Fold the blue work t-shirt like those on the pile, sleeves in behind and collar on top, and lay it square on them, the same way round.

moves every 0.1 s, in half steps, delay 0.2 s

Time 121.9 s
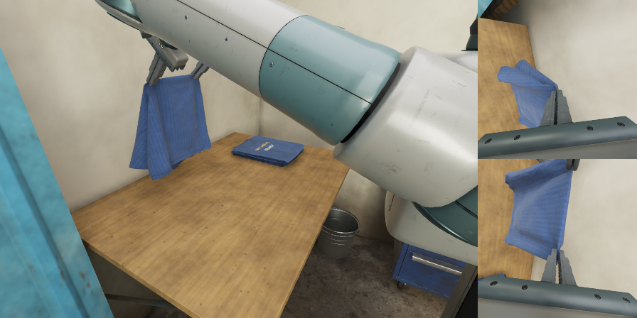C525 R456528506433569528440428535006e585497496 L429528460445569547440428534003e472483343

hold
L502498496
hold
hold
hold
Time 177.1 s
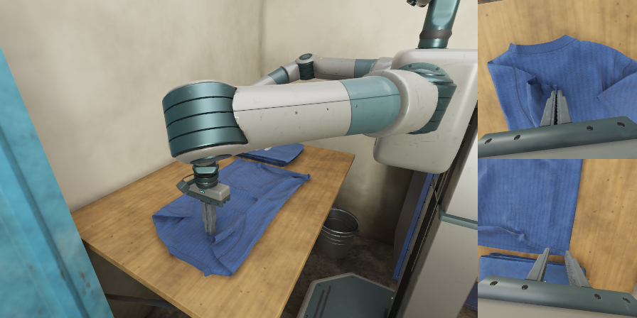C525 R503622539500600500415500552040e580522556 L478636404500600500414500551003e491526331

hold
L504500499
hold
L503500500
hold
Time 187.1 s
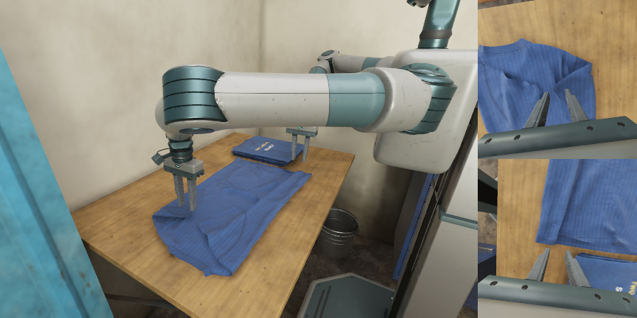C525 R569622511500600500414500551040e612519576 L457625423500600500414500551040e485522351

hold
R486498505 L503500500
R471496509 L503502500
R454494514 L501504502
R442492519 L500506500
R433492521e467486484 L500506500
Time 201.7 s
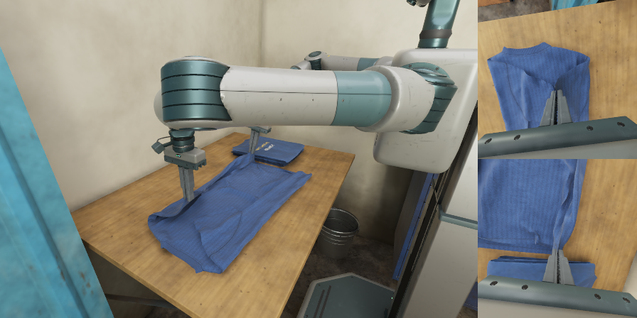C525 R517620532482598510416479550003e595519567 L462614418499600501414499551003e488517340

R546500470508500512500 L564502460505500509500
R544506472508500512500 L562512462505500509500
R541512474506500513500 L559520464505500509500
R540518476506500513500 L555528465504500507500
R536522477506500513500 L550534469505502506500
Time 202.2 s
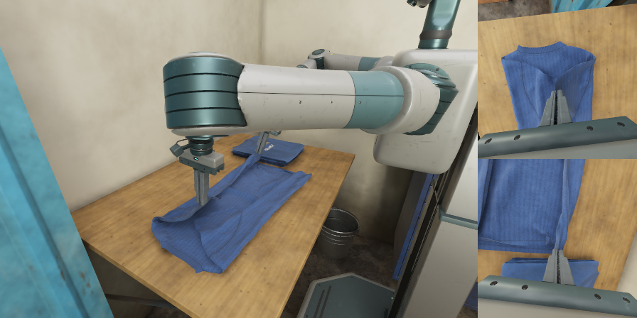C525 R525619526474595516418470549003e598519569 L473614411493600504415491551003e493518328

R533526479508500512500 L544538472505502506500
R528528483508500512500 L538540477505500506500
R525530486506500510500 L534542478504500507500
R519530489506500510500e496532501 L528542483504500507500e505520490
R518530490505500509500 L525540486504500507500
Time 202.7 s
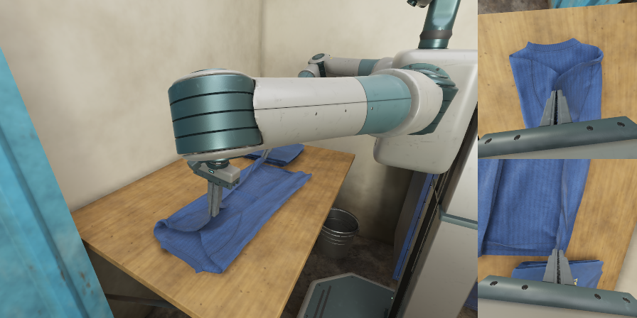C525 R531624522467592520421461547003e599525570 L482621405488599507415486551003e496523321

R515528492505500509500 L521538490504500507500
R512526492504500507500 L516536491
R509522495504500507500 L512532495504500505500
R506518498 L509526495504500505500
R504512499 L506518498
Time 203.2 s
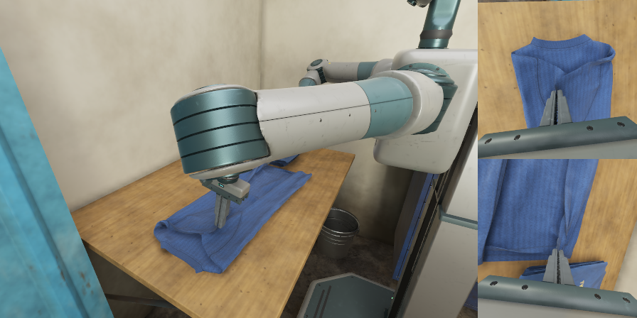C525 R533630521462590523423456546003e599531570 L486629403484598509416481551003e497527319

hold
R503502500501500502500
R503500500
L503498500
hold
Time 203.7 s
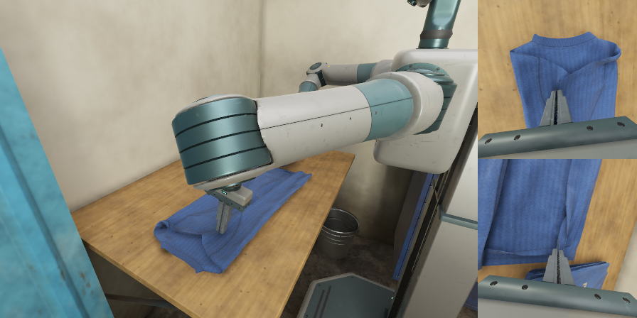C525 R534632520460589524424454546003e599533569 L486632402482598511416479550003e497528319

R503498500499500498511 L504498499498500501511
R504500499494500490500 L506498498496500495500
R507500499486500478514 L507498496492500491503
R509500498481500469500e488458495 L509498495491500487500
R510500496478500463506 L510498496490500485507
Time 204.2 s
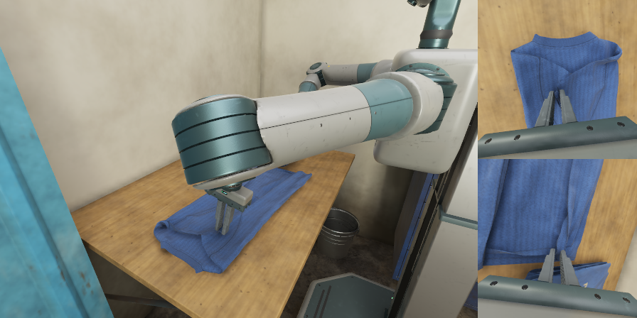C525 R534632520464591522422458547017e599532569 L487632402484598509416481551016e497528319

R510500494477500462500 L510498496491500484500
R510500494476500460507 L512496495490500482507
R509500492474500461500 L512496495490500482500
R512500492476500463500 L513498494490500485500
R518500487482500473500 L519498491492500488500
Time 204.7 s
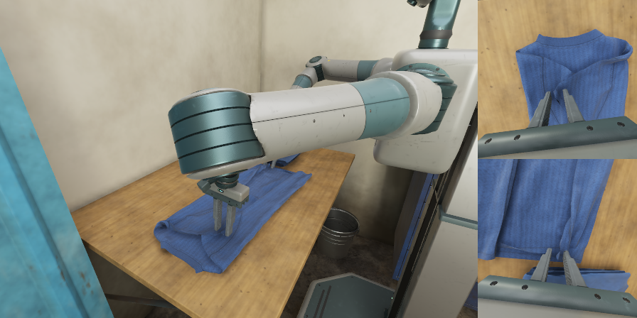C525 R536633520488599508415486551030e596525568 L488632401495600503414494551030e495527323

R525498483 L524498487
R533498479 L531498484
R537498478e501496502 L534496481e508514479
R538500480 L534498481
R537496481500500500504 L532494482
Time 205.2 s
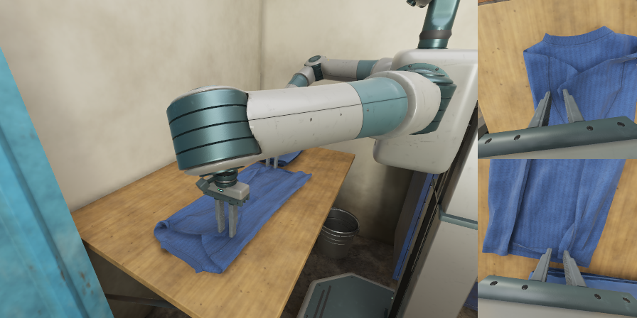C525 R540633517500600500414500551030e595525567 L492632399500600500414500551030e495527322

R534482478 L525474486
R528460478500500500504 L513448494
R520430474 L485420513
R510408475500500500504 L455404534
R500392473e498434491 L427410556
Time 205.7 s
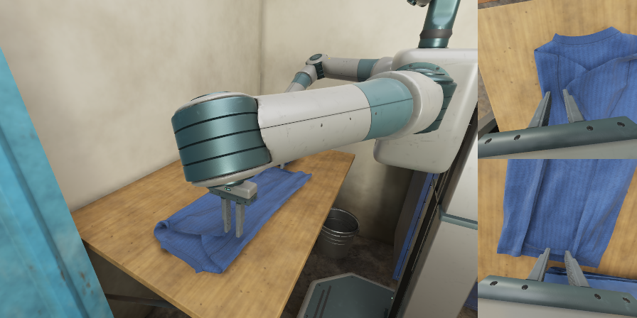C525 R546628512499600500414499551038e597522568 L496626396500600500414500551030e498526318

R492388473500500500504e494428487 L410426571
R488394471e490432482 L404452579
R488408474e491442484 L406474577e462480587
R491436481e495458488 L431486558
R497462487e496476493 L459492536
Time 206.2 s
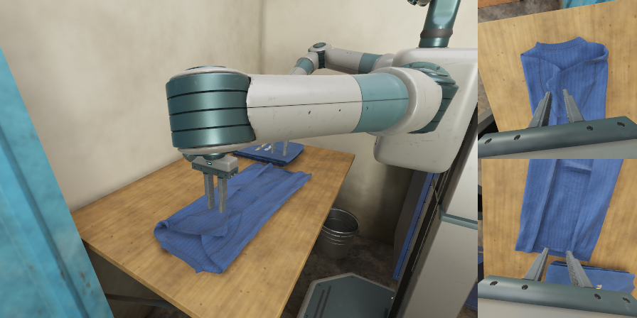C525 R544609507499600501414499551046e596509566 L480614409500600499414501552030e492520329

hold
hold
L501498502
hold
hold
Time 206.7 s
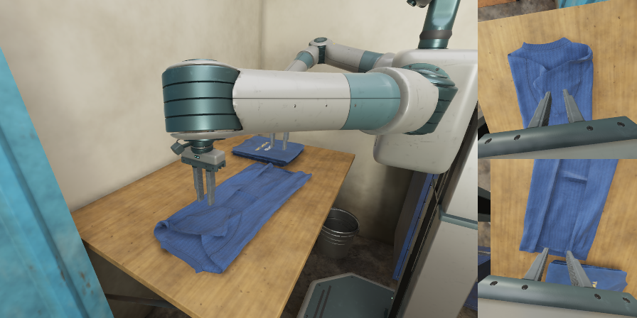C525 R543604506499600500414499551046e596506565 L474613413500600500414500551030e490519334

hold
R503500503
L503498500
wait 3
L488502508500500500494
L472506514
L459512520
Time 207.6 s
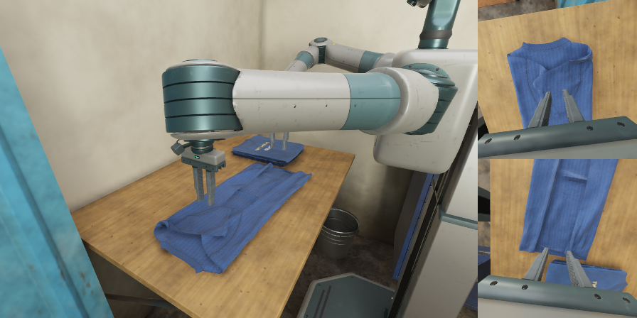C525 R543604506500600500414499551046e596506565 L474613413500600500414500551030e490519334

L453516522
L452518521
L453520520
L454522517
L455526515
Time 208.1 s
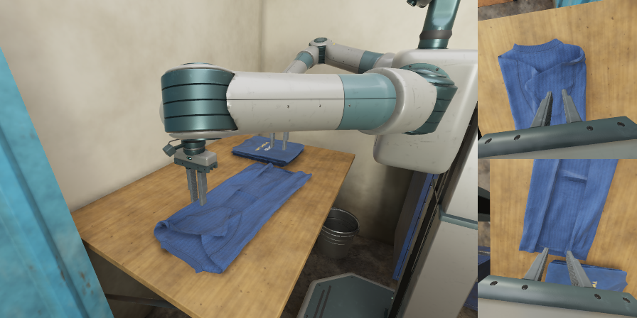C525 R543604506500600500414499551046e596506565 L466616417500600499414501551024e488521340

L455532513e489512536
L458536513e489518536
L458540510e489522536
L460544506e491528535
L463546500
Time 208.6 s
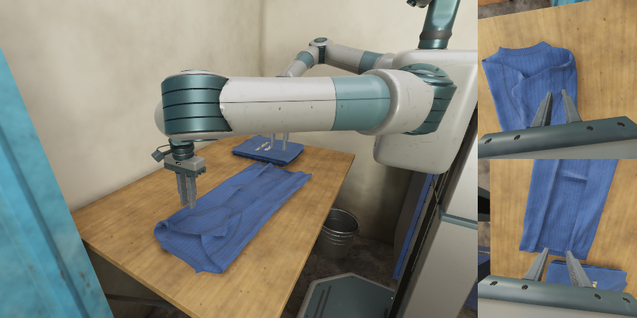C525 R543604506500600500414499551046e596506565 L457622419500600499414501552024e486524346

L464542492
L464536481
L465528469
L466520458
L465510451
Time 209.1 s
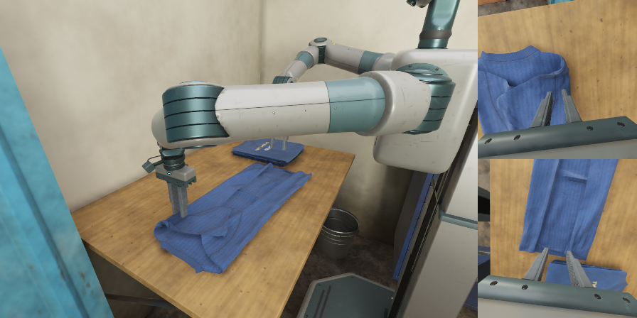C525 R543604506500600500414499551046e596506565 L450630418500600500414501552024e485529348

L465504448
L467502447
L467502447
L467504447
L467504447
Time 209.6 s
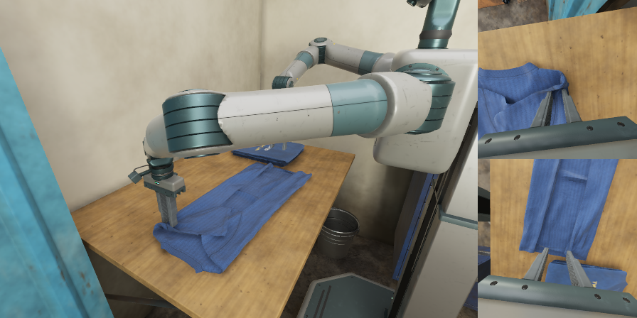C525 R543604506499600500414499551046e596506565 L443633409500600500414500552024e486531344

L465502445
L465500448
L469496450e505500488
L477480459e505488488
L485462468
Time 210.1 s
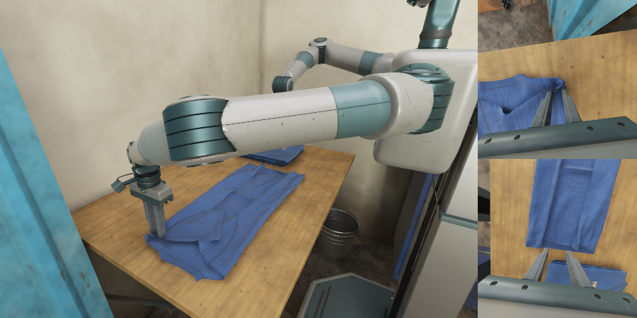C525 R543604506499600500414499551046e596506565 L436634399500600500414500552024e488532340

L494446484
L503440497
L514440509
L520440520
L525446526
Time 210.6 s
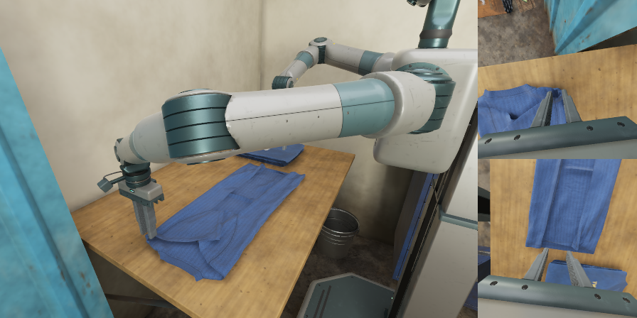C525 R543604506500600500414499551046e596506565 L434627394500600500414500551024e489527336

L528450532
L530458535500500500500
L530462537
L531466539
L533470540
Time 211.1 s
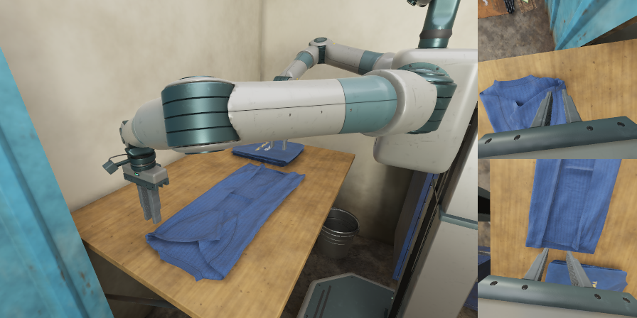C525 R543604506500600500414499551046e596506565 L438617400500600500414500551024e489523336

L533472543
L533476543
L526484533
hold
hold
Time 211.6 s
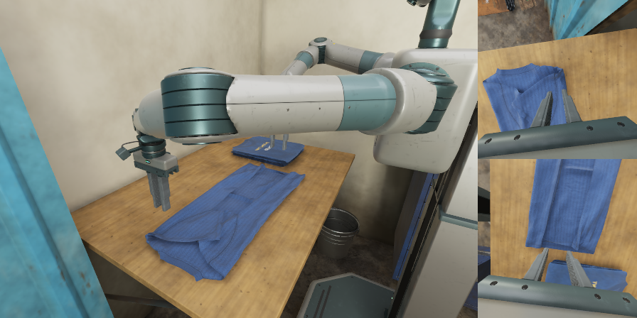C525 R543604506500600500414499551046e596506565 L443612407500600500414500551024e488521338

hold
hold
R507498496500506500500 L510494515500506500522
R512498495500510500500 L518492530500510500500e493492525
R516500491500516500500 L528490544500516500500
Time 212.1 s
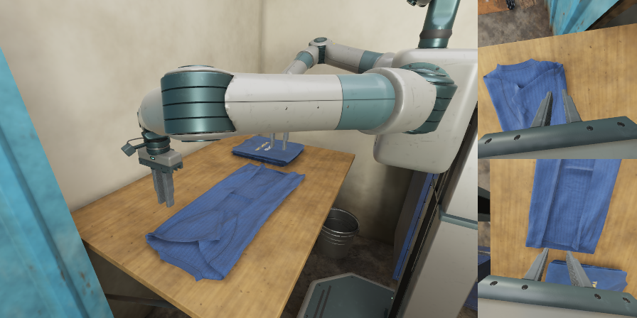C525 R543604506500600500414499551046e596506565 L445612409500600500414500551026e488521339

R521500490498520501500 L533488553500518500500
R522502489498522501500 L537488561500522500500
R524502487498524501500 L541488565500524500500
R525504486500526500500 L542488569500526500500
R526504488500528500500 L546488574500528500500
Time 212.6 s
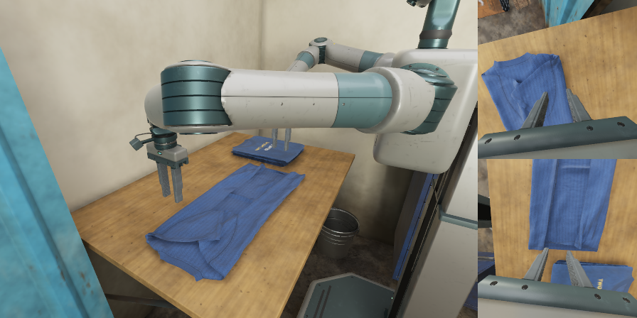C525 R546605504499600500420499561046e596506566 L449610418500600500420500561046e486519345

R526506488500530500500 L549488580502530499500
R528506486500530500500 L551490583502530499500e487494567
R527508485498532501500 L554490586502532499500e488492572
R527508485498532501500 L556492592500534500500
R527510485498534501500 L559492595500536500500
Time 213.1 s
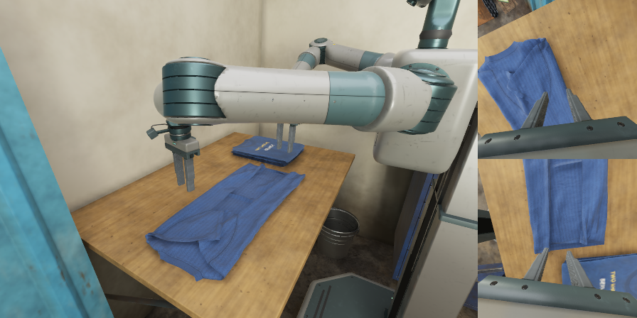C525 R551606502499600500433499574046e596507566 L458609432500600500433500574046e484518355

R527512485500536500500 L562494598500536500500
R527514485500538500500e494508500 L563496599502536499500
R527516485500538500500 L564496601502538499500
R527518485498538501500 L566498602502538499500
R527520485498538501500 L567500604502540499500
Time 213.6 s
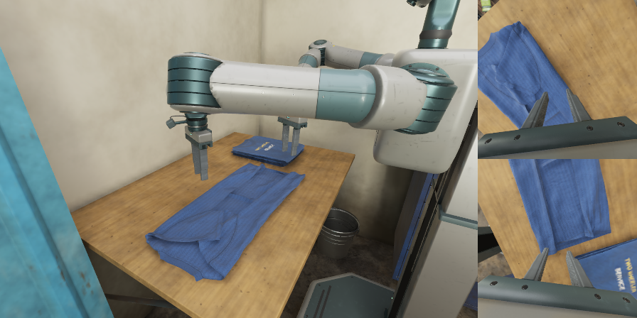C525 R555608499499600500452499588046e596508566 L469608450501600500452500588046e483518371

R525524486498540501500 L570504607502540499500e507506605
R525528486500540500500 L568506608502540499500
R522532486500540500500 L568508608500540500500
R521532487501540502500 L570510607500540500500
R519534489500540503500 L568510605500538500500
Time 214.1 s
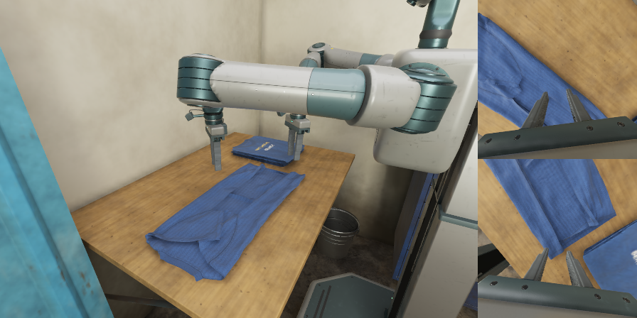C525 R560613496498600500476500597046e595513566 L481609471502600500477500597046e484519390

R515532492500540503500e496530501 L568512602502538499500
R512532492498538501500e497530503 L566514599502538499500
R508530493500538500500 L564516598502538499500
R508530493500536500500 L562516592502538499500
R506530495500536500500 L561520588502536499500
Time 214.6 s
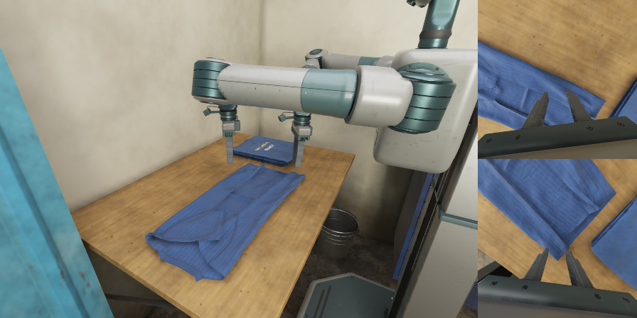C525 R562619495497600500502500600046e594519566 L493611491502600499502501600046e489522411

R505528496498534501500 L557524583500534500500
R505528496498532501500 L554528580500532500500
R503528497501532502500 L553536576501532502500
R505528496501530502500 L549542571503530500500
R502526496501528502500 L544546562503528500500
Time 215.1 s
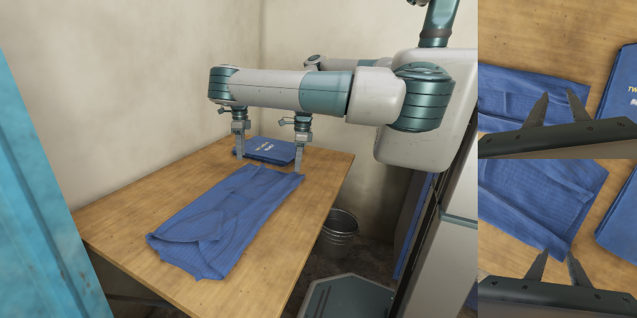C525 R563625494497600500525500597046e594526566 L504616507503600498525501597046e497527428

R505524496500526500500e499524498 L538548552502526499500
R502522496500524500500 L531550542502524499500
R503520497500524500500 L526552533500524500500
R502518496500522500500 L520552525501522502500
R500516497500520500500 L516548518501520502500
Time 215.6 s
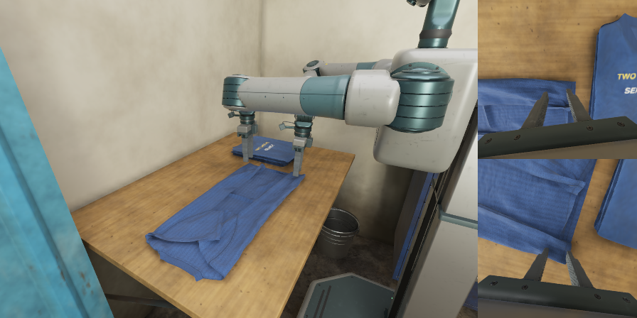C525 R564630494497600501542500591046e593531566 L512625519503600498542500591046e504536439

R500512497 L509536511
hold
hold
hold
hold
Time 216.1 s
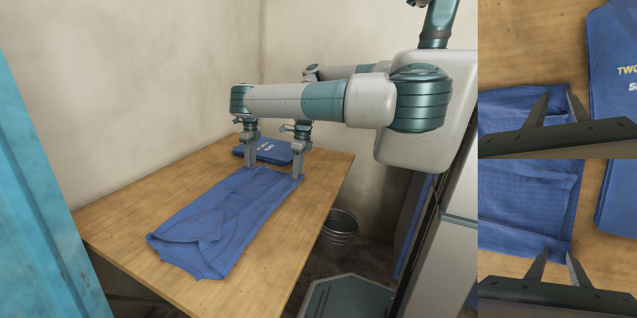C525 R564633494498600501551500586046e593534566 L514633522503600498551500586046e507540442

hold
hold
R502498496 L499498496
R500498494 L498496494
hold
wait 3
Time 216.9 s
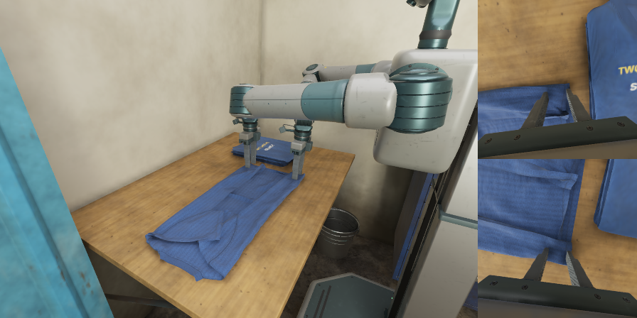C525 R564633494498600501551500586046e593534566 L513633522502600498551500586046e507540441

L502500499
R500502497 L500502497
L502504496
R500504497 L502506496
R502504499 L502506496
R502506499 L502506499
R502506499 L502506499
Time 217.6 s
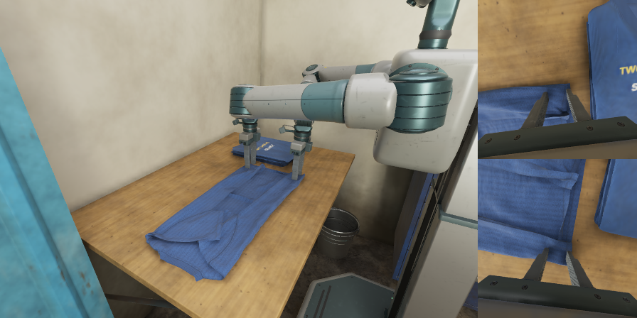C525 R564634493498600501551500586046e593535566 L514634522502600498551500586046e507541441

R500506497 L502506499
R500504497 L500506497
R500504497 L500506497
R500504497 L502506496
hold
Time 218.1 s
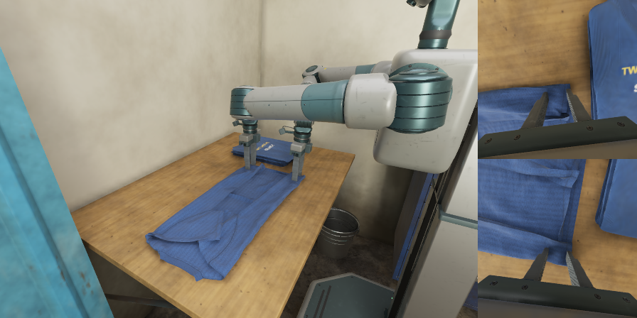C525 R564635494498600501551500586046e593536566 L514635522502600498551500586046e508542442

R500502497500500500494 L502502496500500500493
R499502496 L499502493
R498502494500500500494 L498504491502500499490
R498502491 L498504491
R496502490501500502494 L498504491502500499496
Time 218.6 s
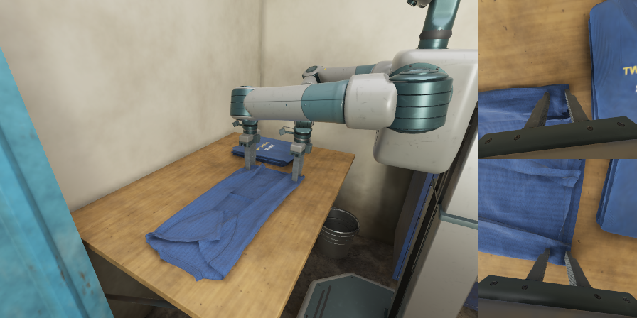C525 R563636493497600501551500586034e593536566 L513636521502600498551501586033e507542441

R496504490 L496504490
R496504490500500500494 L496504490500500500493
R496504490500500500500 L496506490
R496502490500500500494 L496506490500500500495
R496504490 L495504488
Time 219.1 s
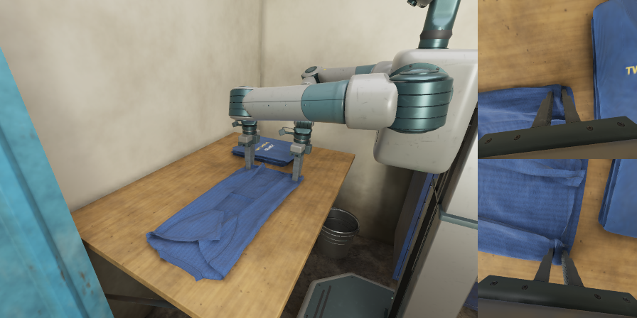C525 R563636492497600501551501586022e592537565 L513636520502600498551500586022e506542440

R496504490500500500491 L495504488500500500491
R495504491500500500491 L495506488500500500491
R495504491500500500495 L496506490499500498495
R496504490500500500495 L495504488499500498495
R496504490 L495504488
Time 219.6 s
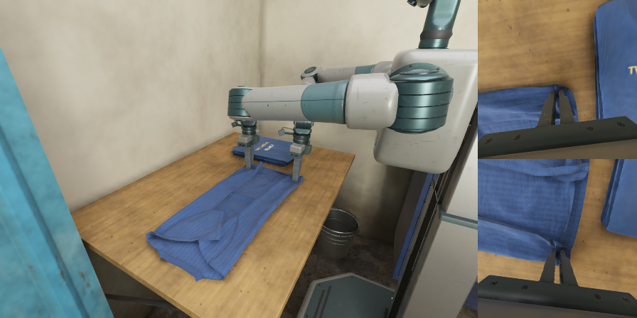C525 R562636491497600501551501586006e590537564 L512636519502600499551500586006e505542439

R496504490 L494504487
R496504490 L495506488500500500500
hold
L499504493
hold
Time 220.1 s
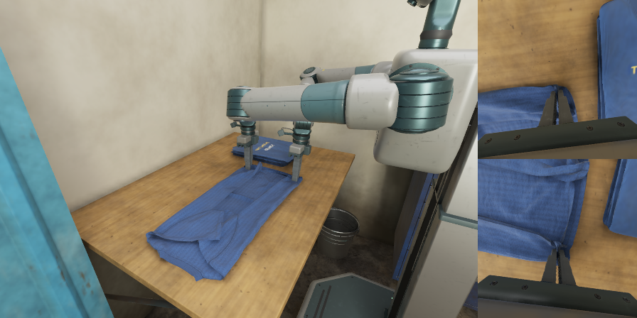C525 R561636489497600501551501586006e589538563 L511636518503600499551500586006e505542438

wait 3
R498488494 L498490491
R494474490 L494474487
R491456484 L491456484
R490442479 L490440482
R489432475e479448489 L489430478
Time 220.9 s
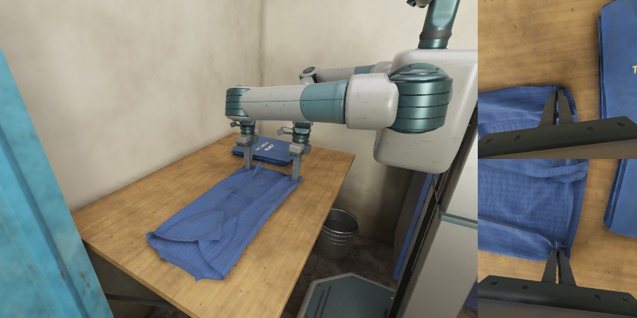C525 R560633488497600501551501586006e588536562 L510633517503600498551500586006e503540437

R488424474 L488426474
R484420469502500499500 L485418471
R481416466 L484416466
R478412463 L480410465
R477408459 L477408459
